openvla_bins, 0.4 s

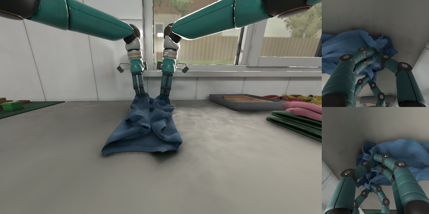R 15 -54 474, -13 95 30, 0 30 -95, 0, tips 0 -7 145, 12 4 146, -12 3 147. L -87 -60 492, 12 95 30, -1 -31 95, 0, tips 0 7 143, 12 -7 145, -12 -7 145. Base. Head 0 15. Camera 912, 0 -97 -26

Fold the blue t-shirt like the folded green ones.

129 114 113 133 128 128 0 128 128 128 128 128 128 128 128 128 129 116 113 133 128 128 0 128 127 127 128 128 128 128 128 128 128 128 128 128 128
